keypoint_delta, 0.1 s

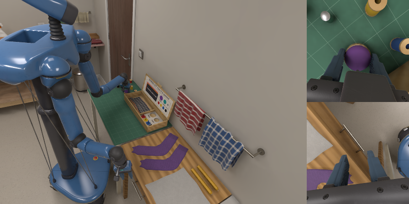R -54 1016 592, 26 97 1, -97 26 -3, 40. L -174 1081 1580, 9 96 28, 95 0 -30, 54. Base. Camera 1108, 6 60 80, 99 -10 0

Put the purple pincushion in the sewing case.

R500500500 L500491499495500502505501498 B500500500
